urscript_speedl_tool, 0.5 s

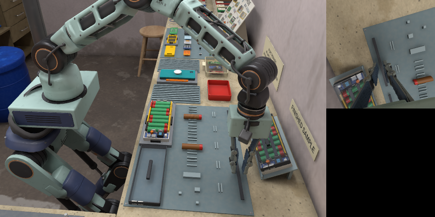R 206 577 556, 0 100 -1, -100 0 9, 18. Camera 1421, 0 57 82, 100 1 0

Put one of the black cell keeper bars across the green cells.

speedl(in_tool([-0.001, -0.002, 0.022, 0.00, 0.00, 0.00]), a=5)
rq_move(223)
